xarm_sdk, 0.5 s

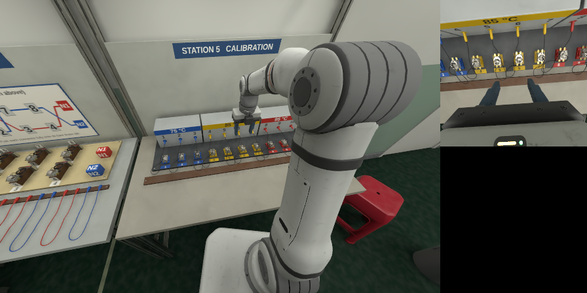R 538 96 187, 5 1 -100, 27 -96 1, 60. Base. Head 5 46. Camera 4 157 637, 69 6 -72, 9 -100 0
arm.set_servo_cartesian([538.4, 95.6, 187.3, 179.7, -2.7, 15.5])
arm.set_gripper_position(462)
base.move(0.0, 0.0, 0.0)
head.move(5.1, 46.3)

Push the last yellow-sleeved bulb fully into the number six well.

arm.set_servo_cartesian([466.9, 96.2, 258.1, 180.2, -0.2, 15.4])
arm.set_gripper_position(464)
